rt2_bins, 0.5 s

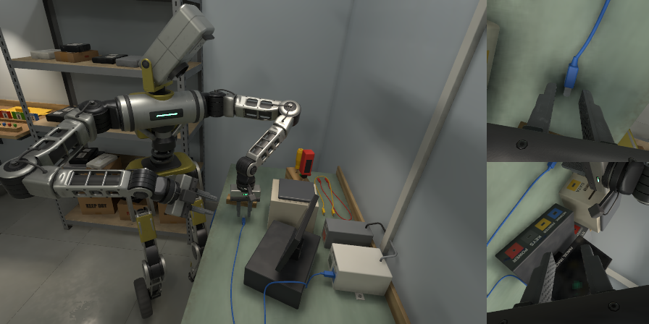R 441 18 211, 10 84 -54, -48 51 71, 33. L 334 208 34, 0 1 -100, -48 -88 -1, 29. Base. Camera 1020 -239 697, -75 47 -47, 51 86 5

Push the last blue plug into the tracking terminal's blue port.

0 128 128 128 128 128 128 179 128 128 115 128 128 128 188 128 128 128
